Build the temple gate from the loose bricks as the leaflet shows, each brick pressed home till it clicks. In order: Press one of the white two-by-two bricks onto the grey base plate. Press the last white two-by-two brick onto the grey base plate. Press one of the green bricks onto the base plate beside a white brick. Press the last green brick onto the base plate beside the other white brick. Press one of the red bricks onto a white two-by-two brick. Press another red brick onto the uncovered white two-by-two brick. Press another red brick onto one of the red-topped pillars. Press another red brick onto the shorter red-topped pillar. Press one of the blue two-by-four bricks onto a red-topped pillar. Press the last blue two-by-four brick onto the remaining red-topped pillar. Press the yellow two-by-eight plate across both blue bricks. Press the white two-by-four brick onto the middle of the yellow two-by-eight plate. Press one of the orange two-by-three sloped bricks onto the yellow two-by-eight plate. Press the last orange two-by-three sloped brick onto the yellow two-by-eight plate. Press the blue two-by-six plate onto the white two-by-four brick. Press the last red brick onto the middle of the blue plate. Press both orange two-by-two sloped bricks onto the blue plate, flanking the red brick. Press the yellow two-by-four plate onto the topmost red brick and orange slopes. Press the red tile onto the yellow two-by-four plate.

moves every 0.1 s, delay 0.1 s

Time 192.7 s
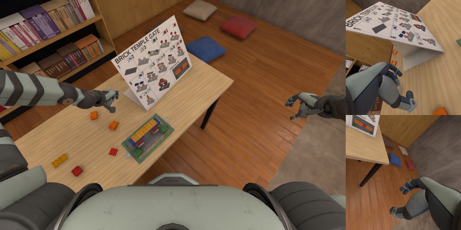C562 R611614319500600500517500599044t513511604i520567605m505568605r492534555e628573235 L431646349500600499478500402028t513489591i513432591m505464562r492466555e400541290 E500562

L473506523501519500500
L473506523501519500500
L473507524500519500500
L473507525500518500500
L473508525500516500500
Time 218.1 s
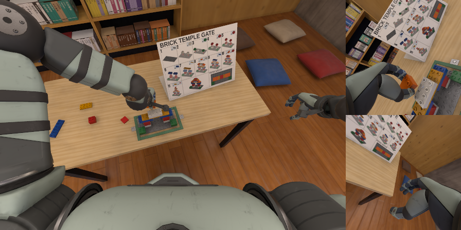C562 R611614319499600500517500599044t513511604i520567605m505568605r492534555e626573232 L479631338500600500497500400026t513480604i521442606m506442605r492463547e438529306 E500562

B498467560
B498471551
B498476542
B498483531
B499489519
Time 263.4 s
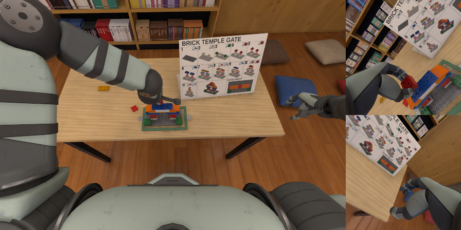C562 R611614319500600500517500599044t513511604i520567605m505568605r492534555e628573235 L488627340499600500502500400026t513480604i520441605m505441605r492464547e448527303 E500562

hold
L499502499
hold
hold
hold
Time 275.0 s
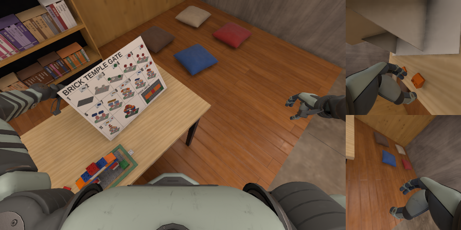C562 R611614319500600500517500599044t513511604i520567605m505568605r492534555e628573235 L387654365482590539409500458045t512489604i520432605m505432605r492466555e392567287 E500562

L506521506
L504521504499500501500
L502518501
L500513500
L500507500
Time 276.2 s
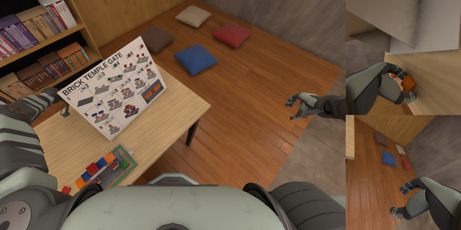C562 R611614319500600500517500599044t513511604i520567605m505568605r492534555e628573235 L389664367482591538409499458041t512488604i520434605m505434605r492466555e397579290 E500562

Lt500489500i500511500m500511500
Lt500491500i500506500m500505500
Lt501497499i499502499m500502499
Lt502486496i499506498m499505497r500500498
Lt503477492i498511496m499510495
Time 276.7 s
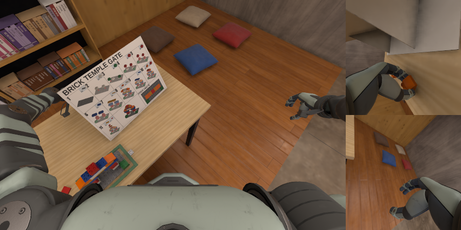C562 R611614319500600500517500599044t513511604i520567605m505568605r492534555e628573235 L389664367482591538409499458028t512482605i520441606m506441606r492466555e397579290 E500562

Lt502475492i499512497m499511496r500500497
Lt502475492i499514496m500513496
Lt502476492r500500498
Li498514496r500500498
Lr500500498
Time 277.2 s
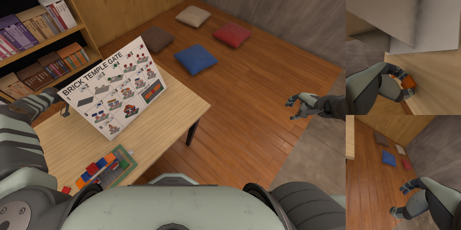C562 R611614319500600500517500599044t513511604i520567605m505568605r492534555e628573235 L389664367482591538409499458026t513480604i521442605m506442605r492466552e397579290 E500562

R497505499500502501500 L499496499
R493513500501504503500 L498487497r500500498
R490520500502508506500 L492479491501499500500
R487524500503511508500 L484473483501496499500
R486526500503513509500 L476472475500491499500r500499499
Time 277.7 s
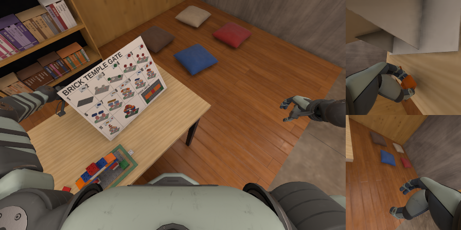C562 R608619319495600501523500597044t513511604i520567605m505568605r492534555e628574234 L388659366481590538409499457026t513480604i520442605m506442605r492466549e394573289 E500562

R485527500504514510500 L472473470500487500500
R485528500505514510500 L470476468500485500500e479466465
R486528500505514510500 L471478466500484500500
R487525500504512508500 L474478464499484499500r500499499e486471463
R488521499504509506500 L478477463499484499500e491470466
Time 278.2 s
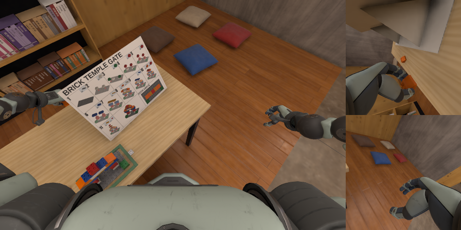C562 R599634321477597512549501587044t513511604i520567605m505568605r492534555e627577232 L371644348472590533424500435026t513480604i520442605m506442605r492465548e383554273 E500562

R492515500503505503500 L482475462500484500500e496466466
L487474460500484500500e503461473
R500502499 L492473458500483500500e514454486
L495472457500483501500e523451497
L499472457500484501500e528454504
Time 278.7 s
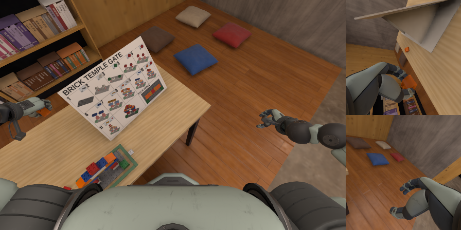C561 R596639321474595517554500584044t513511604i520567605m505568605r492534555e627577232 L364630327464591523447501415026t513480604i520442605m506442605r492464547e383534258 E500562

L503474459500485500500e531459509
L504479466500488500500e528470511
L504484475500494500500e521481510
L502491485500498500500e512490507
L500498493
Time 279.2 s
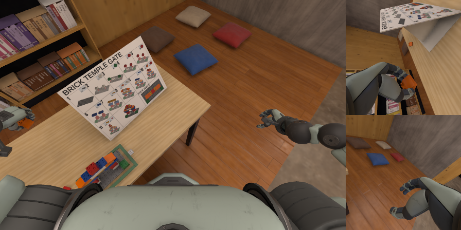C562 R596639321474595517554500584044t513511604i520567605m505568605r492534555e627577232 L365618309460590516465501406026t513480604i520442605m506442605r492464547e397516262 E500562

hold
hold
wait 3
R500501500
R500501501
hold
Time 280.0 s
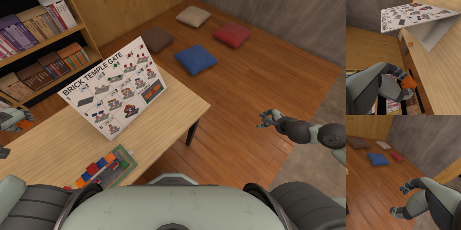C562 R596639321474595517554500584044t513511604i520567605m505568605r492534555e627577232 L365618308460590516465501406026t513480604i520442605m506442605r492464547e398515262 E500562

hold
hold
B500499501
B500496504
R500501499 B501491509
B502486514
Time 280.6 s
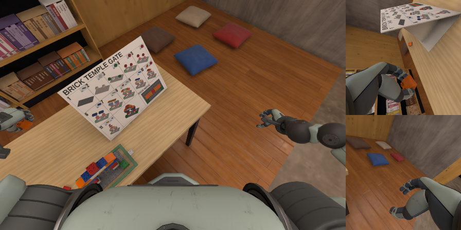C562 R596639321474595517554500584044t513511604i520567605m505568605r492534555e628577233 L365618308460590516465501406026t513480604i520442605m506442605r492464547e398515262 E500562

B502482518
B502477523
L501500499 B503473528
B504468532
B504464536
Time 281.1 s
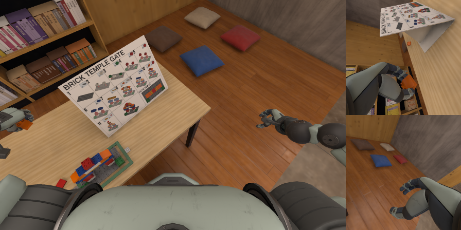C561 R596639321474595517554500584044t513511604i520567605m505568605r492534555e628577233 L365618308460590516465501406026t513480604i520442605m506442605r492464547e399515263 E500562

B504460540
Lt501475492i499513497m499513495 B505457544
B506453548
B507449552
B508446555
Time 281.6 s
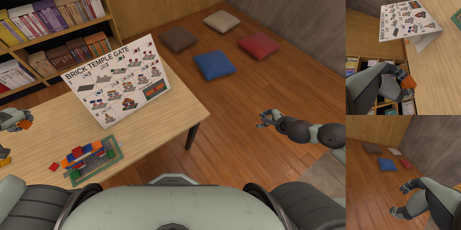C561 R596639321474595517554500584044t513511604i520567605m505568605r492534555e628577233 L365618308460590516465501406026t512480604i520442606m505442605r492464547e399515263 E500562

B508443558
B508440561
B509437564
B510435566
B510433568
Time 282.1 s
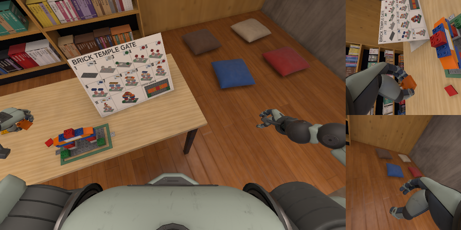C561 R596639321474595517554500584044t513511604i520567605m505568605r492534555e628577233 L365618308460590516465501406026t511480604i520442606m505442605r492464547e398515263 E500562

B510431570
B511430572
B511429573
B511427574
B511426575
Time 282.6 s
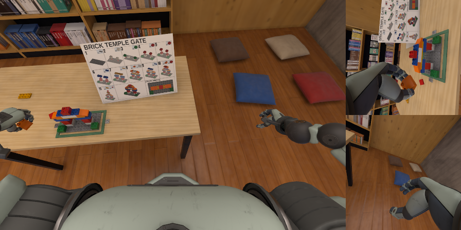C561 R596639321474595517554500584044t513511604i520567605m505568605r492534555e627577233 L365618308460590516465501406026t511480604i520442606m505442605r492464547e398515263 E500562

Lt503475492 B512427575
B512427575
B511427575
B511427575
B511428574
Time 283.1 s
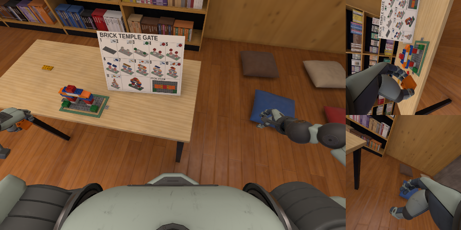C562 R596639321474595517554500584044t513511604i520567605m505568605r492534555e627577233 L365618308460590516465501406026t512480604i520442606m505442605r492464547e398515262 E500562

B511429572
B510431570
B510432569
B509434568
B509436565
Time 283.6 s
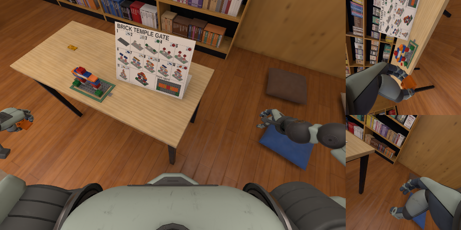C561 R596639321474595517554500584044t513511604i520567605m505568605r492534555e627577233 L365618308460590516465501406026t512480604i520442606m505442605r492464547e398515263 E500562

Lt504475492i498513496 B509439562
B508442559
B508445557
B507448553
B506451550
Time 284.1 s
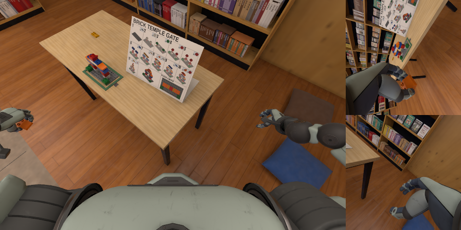C561 R596639321474595517554500584044t513511604i520567605m505568605r492534555e627577233 L365617308460590516465501406026t513481604i520442606m505442605r492464547e398515262 E500562

B505454546
B505458542
B505463538
B504467534
B503471530
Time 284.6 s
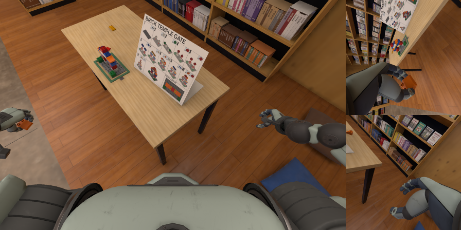C561 R596639321474595517554500584044t513511604i520567605m505568605r492534555e627577233 L365617308460590516465501406026t513481604i520442606m505442605r492464547e398515263 E500562

B503475525
B502480520
B502484515
B501489511
B501494507
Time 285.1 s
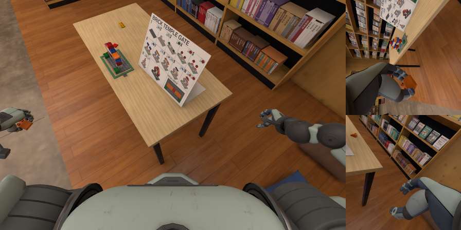C562 R596639321474595517554500584044t513511604i520567605m505568605r492534555e627577233 L365617308460590516465501406026t513481604i520442606m505442605r492464547e398515262 E500562

B500497504
B503492508
B506483519
B511472531
B515462540
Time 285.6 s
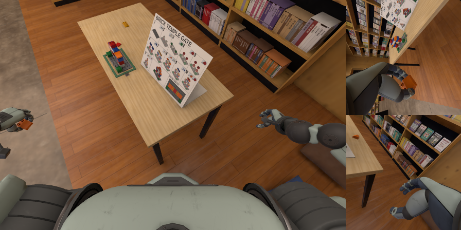C561 R597638321475595517554500584044t513511604i520567605m505568605r492534555e629577233 L365618308461591516465501406026t513481604i520442606m505442605r492464547e400515263 E500562

B518454549
B521448557
B524443563
B525439566
B526438568
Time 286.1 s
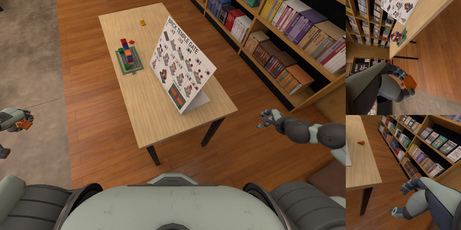C561 R596639321474595517554500584044t513511604i520567605m505568605r492534555e628577233 L365618308460590516465501406026t513481604i520442606m505442605r492464547e399515263 E500562

B526439567
B525441565
B523445560
B520450555
Lt502475491m500512495 B517457547
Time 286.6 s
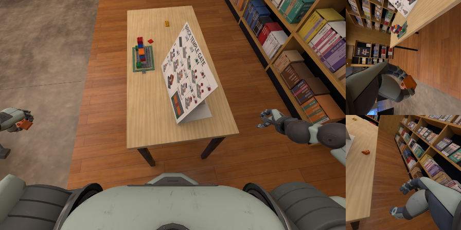C562 R596639321474595517554500584044t513511604i520567605m505568605r492534555e627577233 L365617308460590516465501406026t513481604i520442606m505442605r492464547e398515262 E500562

B513466537
B510476526
B505486515
hold
hold
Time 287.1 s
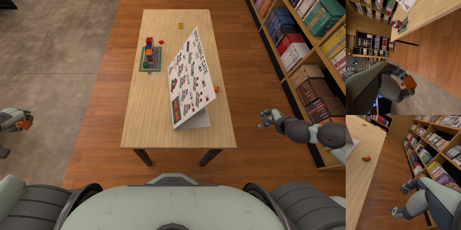C562 R596639321474595516554500584044t513511604i520567605m505568605r492534555e627577232 L365617308460590516465501406026t512481604i520442606m506442605r492464547e397515262 E500562

hold
hold
hold
hold
hold
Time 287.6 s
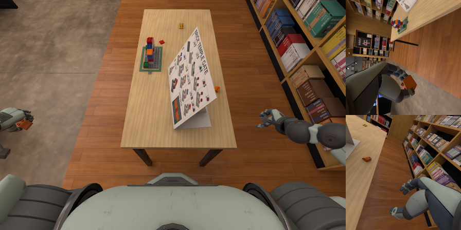C562 R596639321474595517554500584044t513511604i520567605m505568605r492534555e627577232 L365618308460590516465501406026t512481604i520442606m506442605r492464547e398515262 E500562

R496503509
R492505520
R489507531
R486508539e492454571
R483510544501499500500e481462573
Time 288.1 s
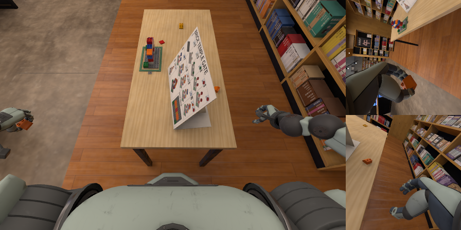C561 R593641329474595516554500584044t513511604i520567605m505568605r492534555e628566247 L365618308460590516465501406026t512481604i520442606m506442605r492464547e398515263 E500562

R481511546e474477568
R481510547e470488560
R481510547
R481510547500499500500
R481510546
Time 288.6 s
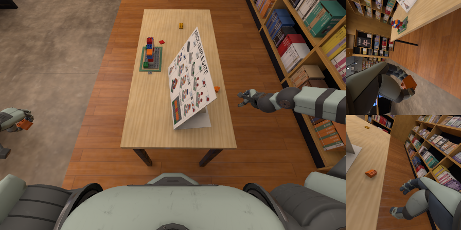C562 R585646354474595516554500584044t513511604i520567605m505568605r492534555e614555282 L365618308460590516465501406026t512481604i520442606m506442605r492464547e398515262 E500562

R478509545
R475508543501500501500
R470506537
R468505529
R474506520
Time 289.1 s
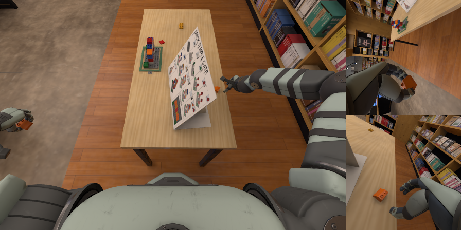C562 R572650377473595516553500585044t513511604i520567605m505568605r492534555e595560301 L365618308460590516465501406026t512481604i520442606m506442605r492464547e398515262 E500562

R483508511
R493507504
hold
hold
hold
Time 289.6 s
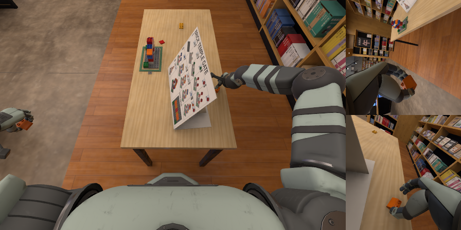C562 R564653384474595516553500585044t513511604i520567605m505568605r492534555e586564306 L365618308460590516465501406026t512481604i520442606m506442605r492464547e398515262 E500562

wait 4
R501500499
hold
R500500499
hold
R500501499
R502507499
R504515500500501500500
R503520500
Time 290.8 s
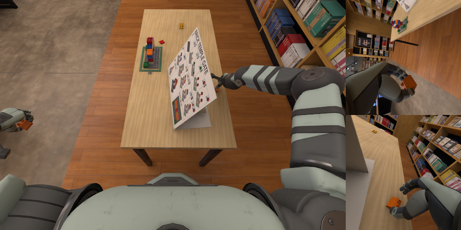C562 R564655384474595516553500585044t513511604i520567605m505568605r492534555e586564306 L365618308460590516465501406026t512481604i520442606m506442605r492464547e398515262 E500562

R502522500
R501518499
R501513499
hold
R500502499
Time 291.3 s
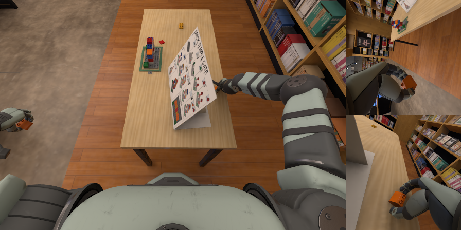C562 R565663384474595516554500584044t513511604i520567605m505568605r492534555e583571307 L365618308460590516465501406026t512481604i520442606m506442605r492464547e398515262 E500562

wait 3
Rt500503500i500497500m500497500
Rt500507500i500493500m500494500
Rt500510500i500490500m500491500
Rt500511500i500489500m500489500
Rt500509500i500494500m500493500
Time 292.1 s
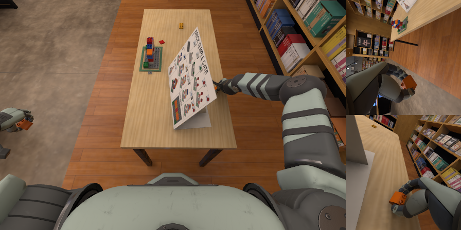C562 R565664384474595517554500584030t513518604i520560606m505561605r492534555e583571307 L365618308460590516465501406026t512481604i520442606m506442605r492464547e398515262 E500562

Rt500501499i500498499m500499499
Rt501512497i499494498m500496498r500500498
Rt502521493i498489496m500491496
Rt502525492i498488496m500489496r500500497
Rt502525492i499486496m499488496
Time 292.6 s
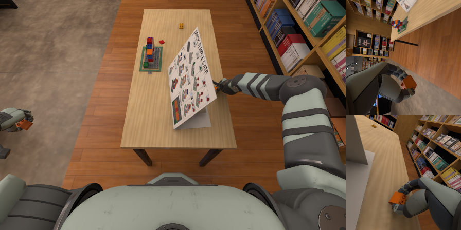C562 R565664384474595517554500584026t513519604i520558605m505559605r492534554e583571307 L365618308460590516465501406026t512481604i520442606m506442605r492464547e398515262 E500562

Rr500500498
Rr500500498
Rr500500498
R501496499
R502487497t503525492r500500498e509492497
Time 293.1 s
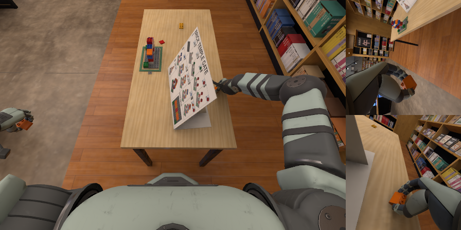C562 R565663384474595517554500584026t512519604i521557605m505558605r492534550e583571307 L365618308460590516465501406026t512481604i520442606m506442605r492464547e398515262 E500562

R506478490500498500500
R512472478500494500500
R517470467500489500500m500489496r500501498
R521473460500484500500
R523476457500482500500
